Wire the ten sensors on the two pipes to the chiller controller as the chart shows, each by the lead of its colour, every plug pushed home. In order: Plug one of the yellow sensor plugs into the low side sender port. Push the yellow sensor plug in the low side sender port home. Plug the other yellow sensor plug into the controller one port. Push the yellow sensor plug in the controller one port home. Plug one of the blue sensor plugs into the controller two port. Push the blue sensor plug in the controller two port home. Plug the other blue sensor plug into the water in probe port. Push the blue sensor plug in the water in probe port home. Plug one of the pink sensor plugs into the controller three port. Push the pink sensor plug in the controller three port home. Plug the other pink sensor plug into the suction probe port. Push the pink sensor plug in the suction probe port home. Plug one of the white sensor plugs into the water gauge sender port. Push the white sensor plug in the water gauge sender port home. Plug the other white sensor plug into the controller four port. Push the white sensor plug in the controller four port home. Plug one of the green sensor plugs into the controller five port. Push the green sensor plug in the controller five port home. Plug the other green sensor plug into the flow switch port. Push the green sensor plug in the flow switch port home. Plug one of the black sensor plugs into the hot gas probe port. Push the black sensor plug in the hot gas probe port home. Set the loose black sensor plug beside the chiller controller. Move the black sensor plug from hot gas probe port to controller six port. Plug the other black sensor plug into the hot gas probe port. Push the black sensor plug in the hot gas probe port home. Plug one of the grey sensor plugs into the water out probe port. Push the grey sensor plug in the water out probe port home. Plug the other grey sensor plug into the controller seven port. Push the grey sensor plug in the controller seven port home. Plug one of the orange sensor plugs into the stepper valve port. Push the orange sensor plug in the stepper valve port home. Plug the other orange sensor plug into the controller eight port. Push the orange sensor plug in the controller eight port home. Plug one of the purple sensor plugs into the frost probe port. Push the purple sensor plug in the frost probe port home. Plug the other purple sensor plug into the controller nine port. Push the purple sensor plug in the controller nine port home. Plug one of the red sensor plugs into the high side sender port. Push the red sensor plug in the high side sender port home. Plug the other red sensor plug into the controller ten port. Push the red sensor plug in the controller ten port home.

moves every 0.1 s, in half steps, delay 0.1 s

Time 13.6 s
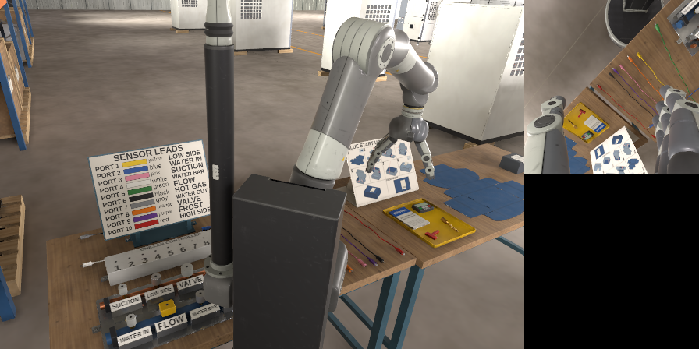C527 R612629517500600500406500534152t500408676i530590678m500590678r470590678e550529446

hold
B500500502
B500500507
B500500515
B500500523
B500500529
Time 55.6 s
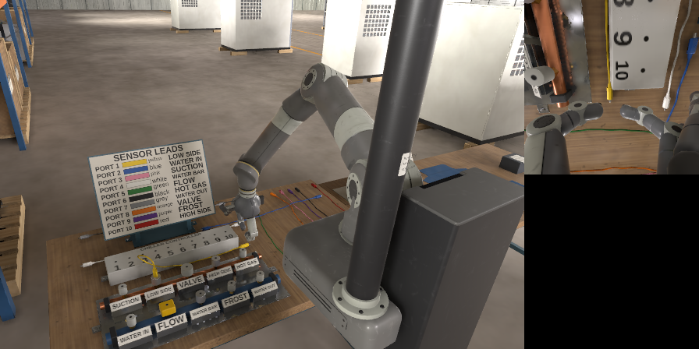C527 R489712536498600506465493593026t500475658i530625657m500523660r470623658e540564500

R493536497502528500500
R493536497502524502500
R495534497500518500500
R498534498500510500500
R500528502
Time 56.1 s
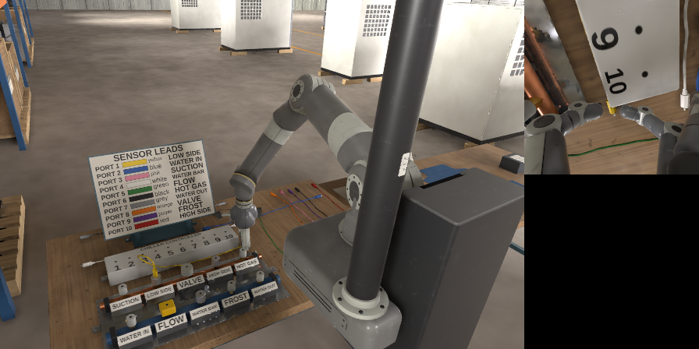C527 R487722535499600507484493599026t500475658i530625657m500523660r470623658e534571500

R500522498
R500512500e498512502
R500508500e507508503
R500502500500502500500
R500500500
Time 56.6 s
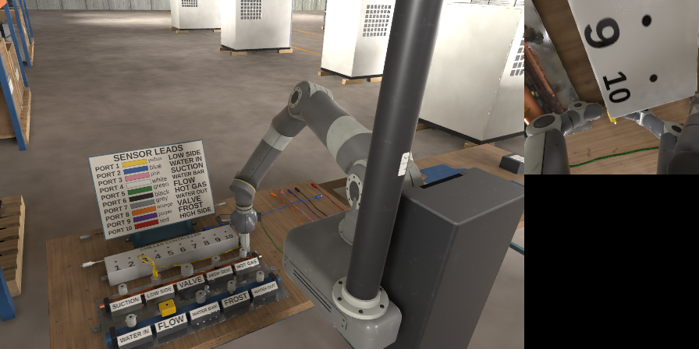C527 R487726535499600507485493599025t500475658i530625657m500523660r470623658e534574501

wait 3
R500502500
Rt500499500
R500504500
hold
hold
Rt500503501m500496500
Rt500504501m500495500
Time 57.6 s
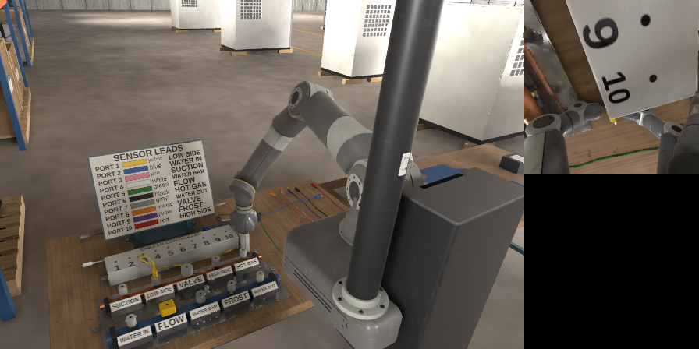C527 R487726535499600507485493599025t500475657i530625657m500523660r470623658e534575501

Rt500504501
Rt500504500m500495500
Rm500495500
Rt500503500m500495500
Rt500503500m500495500
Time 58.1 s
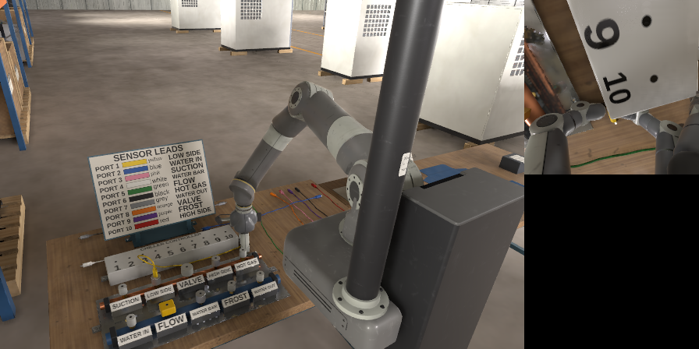C527 R487726535499600506485494599014t500479657i530625657m500516660r470623658e534575501

Rt500504500m500499500
Rt500502499i500499501m500495497r500501499
Rt500507496i500495504m500486492r500498502
Rt500513492i500493506m500477485r500494505
Rt500514492i500492506m500477485r500491507
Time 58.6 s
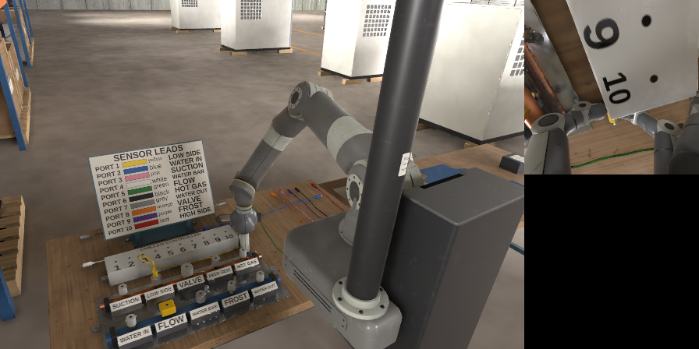C527 R487726535499600507485493599007t500481657i530622659m500512659r470622660e534575501

Rt500516492i500492506m500476485r500491507
Ri500492506r500494505
Ri500492505r500497502
R500500500i500492505
R500498502i500492505r500498501
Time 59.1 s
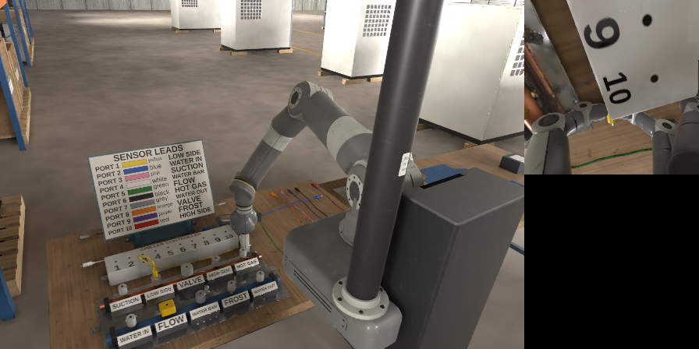C527 R487726535499600507485493599006t500483657i530610668m500511659r470610669e534575501

R500494502i500492505m500476484r500496502
R500490500i500492504r500496503
R500488500t500515491i500492504r500495503
R498490502i500492504
R498492502r500501499
